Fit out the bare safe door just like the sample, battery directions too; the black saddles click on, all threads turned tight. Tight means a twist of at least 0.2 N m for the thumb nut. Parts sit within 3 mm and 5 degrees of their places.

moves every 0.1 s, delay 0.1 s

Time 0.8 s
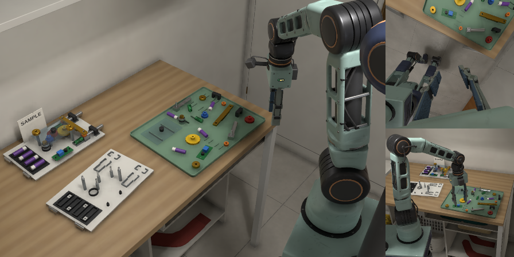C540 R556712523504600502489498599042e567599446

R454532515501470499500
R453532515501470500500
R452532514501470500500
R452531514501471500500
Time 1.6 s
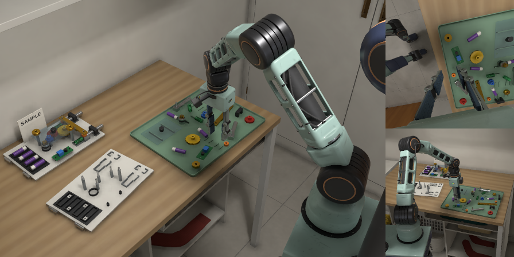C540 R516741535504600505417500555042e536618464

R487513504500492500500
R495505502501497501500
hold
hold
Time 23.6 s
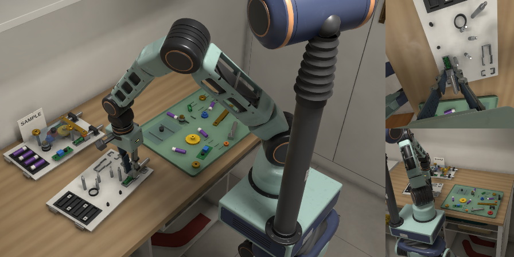C540 R450753504503600505417500556021e495619464

R500504500
R500504500
R500503500
hold
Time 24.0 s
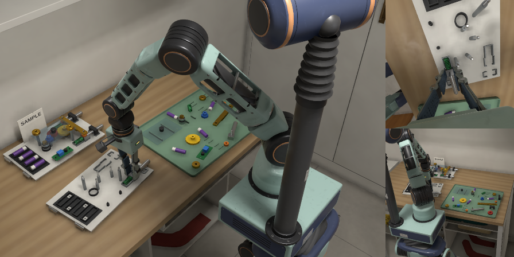C540 R450755504503600505417500556021e494620464

hold
R500500500
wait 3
R500500500500500500520
hold
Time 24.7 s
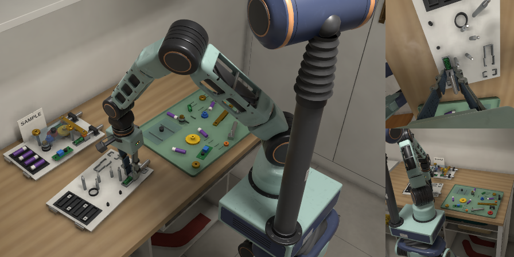C540 R450755504503600505417500556021e495620464

hold
hold
hold
hold
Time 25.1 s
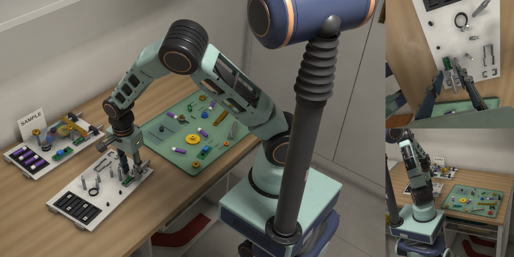C540 R450755504503600505417500556042e495620464

R500498500
R500490500
R500480500
R500470500
R503465507500502500500
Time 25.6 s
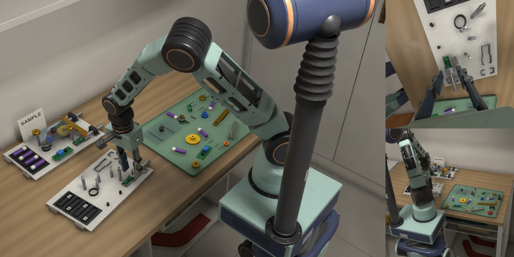C540 R450749504503600505417500556042e499616463

R512471526500506499500
R521482544500511499500e507495515
R526494555500514500500e500501521
R528502556499514500500e495505526
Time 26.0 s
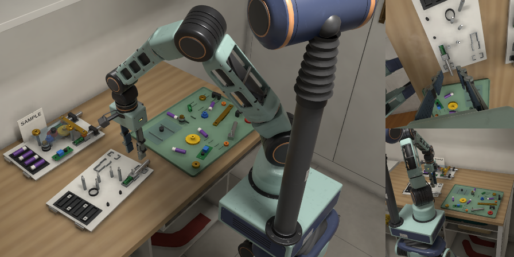C540 R456738518504600505424500565042e503613469

R529506559500515500500
R529507560500515500500
R528506557500514499500
R528506558501515499500e493516532
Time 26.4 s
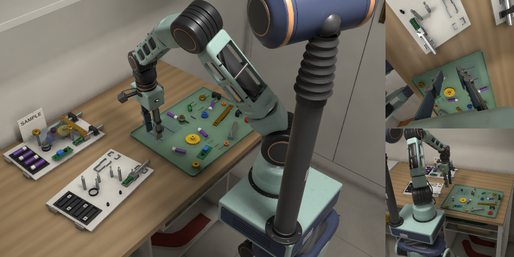C540 R468740544505600503441501580042e501617484

R528507559501515500500e493518534
R528507558501515500500e496520536
R529506559501515500500e498522539
R528507559501515500500e501524540
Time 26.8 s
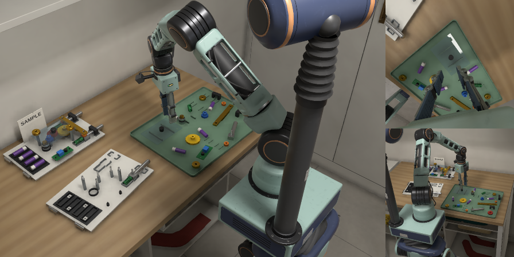C540 R481743570506600501461501592042e498627501

R528508559501515500500e503527542
R526509553501513500500e505528539
R519510539501510500500
R511509524501506500500
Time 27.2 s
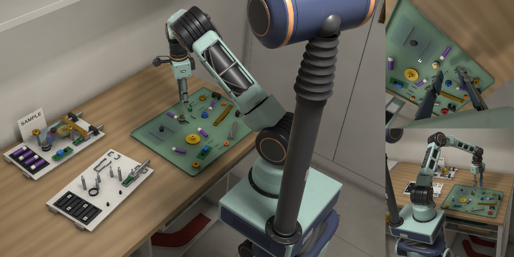C540 R492747594507600500481501598042e500639518

R504505510
hold
hold
hold
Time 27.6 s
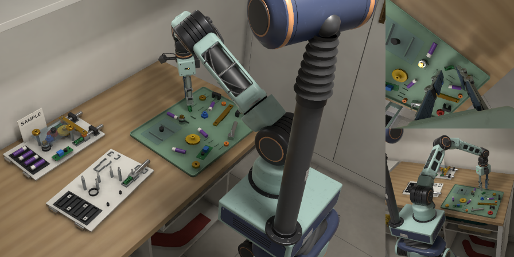C540 R494749598507600500484501599042e501641520

hold
R500500500
hold
R500500500500501500500
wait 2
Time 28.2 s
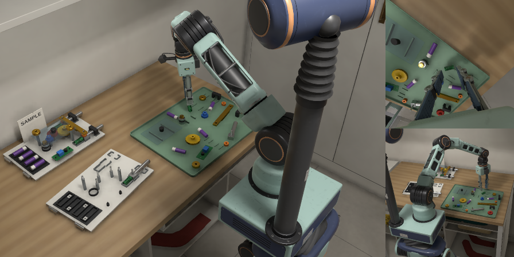C540 R494749598507600500485501599042e501640520

R501508499500501501500
R502515498
R501516499500501500500
R499514500
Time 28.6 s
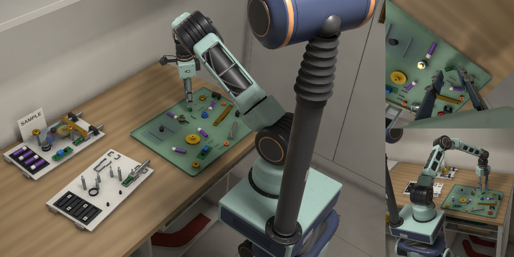C540 R495753598506600500486501599042e500642521

R500511500
R500508500
hold
R500501500
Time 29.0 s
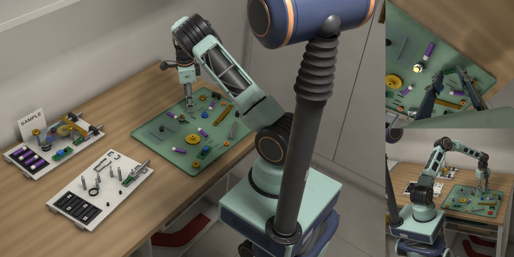C540 R495757598506600500487501599042e500644522

hold
hold
R500500500500500500480
hold
hold
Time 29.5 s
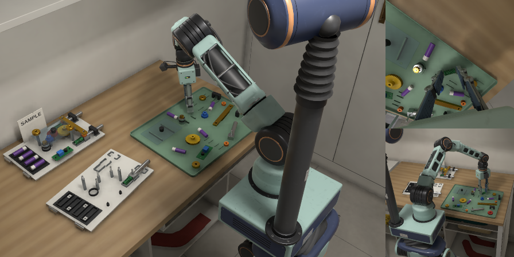C540 R495757598506600500487501599038e500644522

hold
hold
hold
R500495500
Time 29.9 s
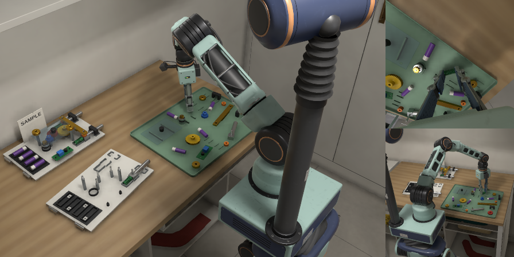C540 R495757598506600500487501599031e500644522

R500486500
R492478491500502500500
R479474477500506500500e490483475
R467477464500509500500e484483466
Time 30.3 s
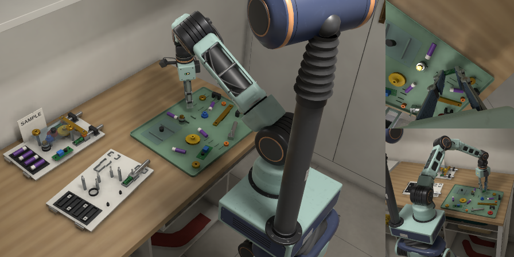C540 R492750595506600500489500599031e499638516

R461487458500511500500e482487464
R459496456500512499500
R458499454499512499500
R459500455499511500500
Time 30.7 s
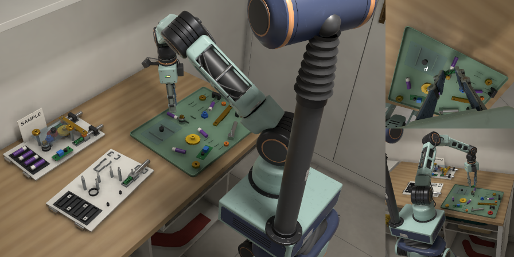C540 R475745576506600500506500600031e491634500

R459501455500512501500e486499467
R457500454500512501500e485502466
R458500454499511500500
R458500454499512500500
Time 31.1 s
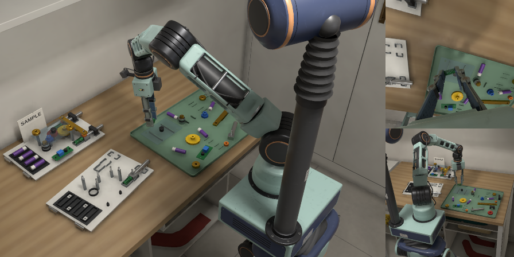C540 R457745556506600498524500597031e485634485

R458501454500512500500
R458501455500512500500e489508471
R457501455500512501500e489510472
R457503455500512501500e490511475
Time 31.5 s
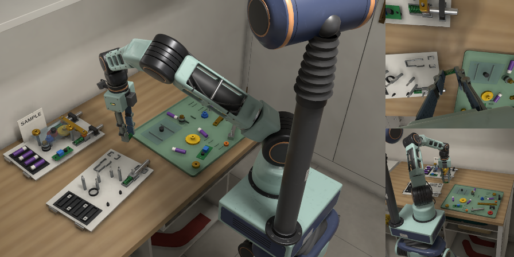C540 R439746535506600497541500591031e481637473

R459506455499512500500e489515477
R465510462499510501500
R478514477500506501500
R490512489
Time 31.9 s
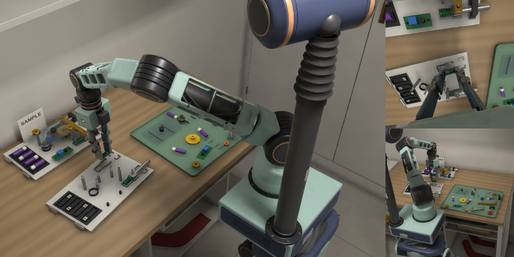C540 R422749517506600496555500584031e476644465

R497506497
hold
hold
hold
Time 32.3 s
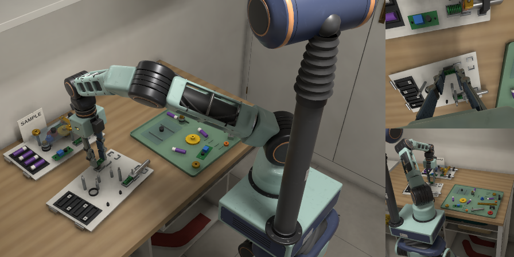C540 R421751516505600496556501583031e476644465

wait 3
R500501500
R500503499
R500505499
R499505499499500499500
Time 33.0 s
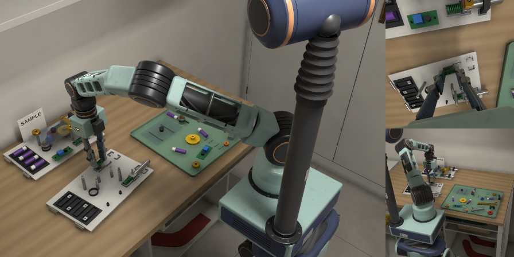C540 R421753516505600496556501583031e476645465

R499504500
R500504500500500500500
R500504500
R500504499
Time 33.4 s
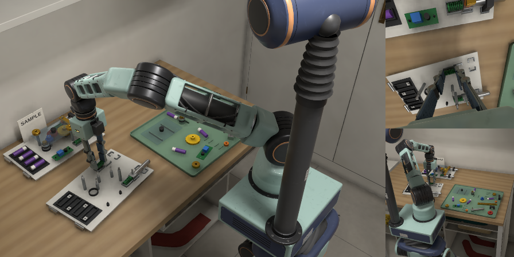C540 R421754516505600495556501583031e475646465

R500504500
R500505500
hold
hold
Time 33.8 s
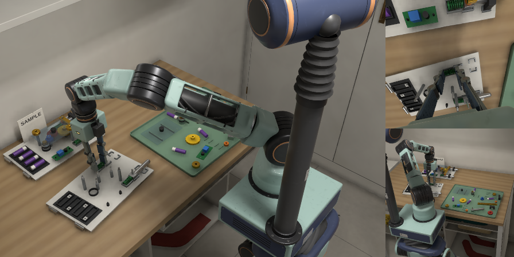C540 R421756516505600495556501583031e475647465

R500502499500500500510
R500502499500500500507
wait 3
R500501500
R500499500
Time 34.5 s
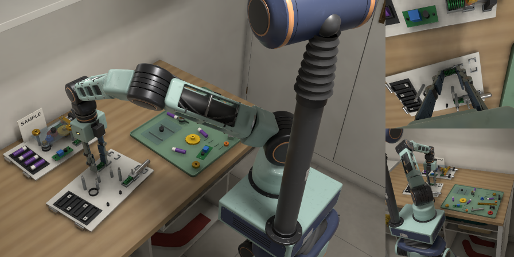C540 R421756515505600495556501583038e475647465

R500491501
R503482502501501500500
R518473508501506501500
R535471514501511501500e517471495
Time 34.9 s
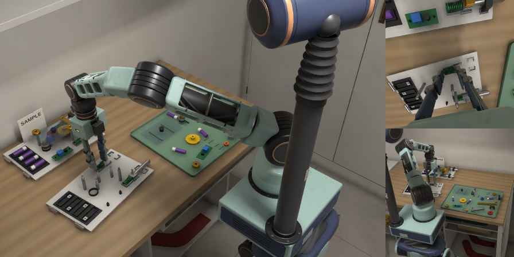C540 R422751516505600496557500582038e478641464

R548478520501515500500e518473497
R554489522501517499500e516476501
R558496524501518499500e515479504
R558499523501518499500e513484506
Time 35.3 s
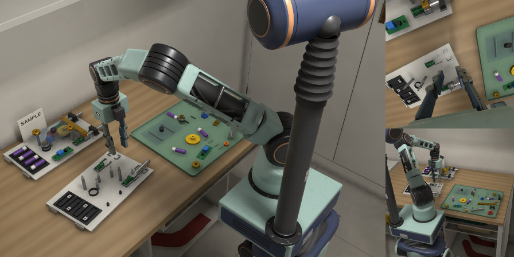C540 R443743525503600496575500567038e486630464

R559500524501518499500e512486509
R557500524501518500500e511488511
R557500524501518500500e510490513
R556500522501517499500e509492515
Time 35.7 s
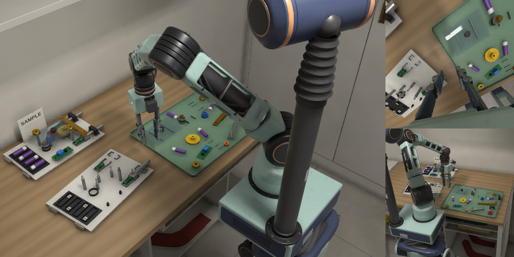C540 R469743536502600497590500543038e491624469

R557500523501517499500e508494518
R558500524501518499500
R557500523501519499500
R556500523501518500500
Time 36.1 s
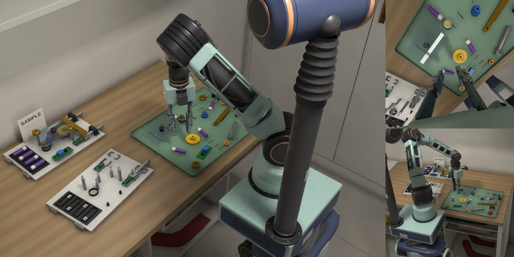C540 R495743547501600498599499517038e495621479

R557500523501517500500e507501528
R558501523500518499500
R555504522500518499500
R553508522501517500500
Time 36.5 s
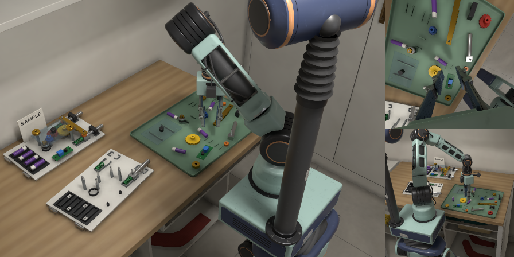C540 R520743557500600498599499489038e499622493

R538513516501512500500e505510529
R522515509501507499500e500511520
R507509503e499506508
Re499502501
